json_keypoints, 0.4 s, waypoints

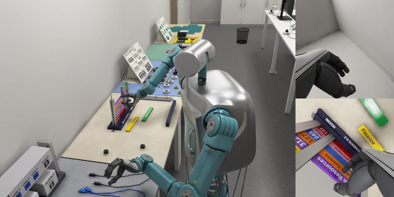R 453 -547 162, 92 -38 -1, -1 0 -100, 19, tips 15 23 125, 15 70 125, 7 45 63. L 542 236 220, 70 70 -17, -13 -12 -98, 32, tips 14 -23 125, 21 -70 125, 4 -70 125. Base. Camera 445 1057 1005, -9 -88 -47, -99 13 -6
{"right": {"points": [342.4, -501.3, 163.9, 453.4, -547.5, 181.8, 452.9, -547.4, 142.9], "thumb": [14.7, 23.3, 124.6], "index": [14.8, 69.6, 124.6], "middle": [6.5, 44.9, 63.2]}, "left": {"points": [458.6, 151.9, 241.4, 538.7, 232.6, 194.9, 545.5, 238.6, 246.0], "thumb": [14.4, -23.3, 124.7], "index": [21.5, -69.9, 125.2], "middle": [4.5, -70.4, 124.9]}, "base": [0.0, 0.0, 0.000]}

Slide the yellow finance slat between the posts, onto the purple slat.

{"right": {"points": [308.4, -486.7, 167.5, 419.4, -532.8, 185.2, 419.0, -532.7, 146.7], "thumb": [14.8, 23.7, 124.6], "index": [14.9, 69.0, 124.7], "middle": [6.6, 43.6, 73.2]}, "left": {"points": [458.5, 151.9, 241.4, 538.5, 232.6, 194.8, 545.3, 238.6, 246.1], "thumb": [14.5, -23.2, 124.7], "index": [21.4, -69.9, 125.2], "middle": [4.5, -70.5, 124.9]}, "base": [-0.1, -0.1, 0.000]}
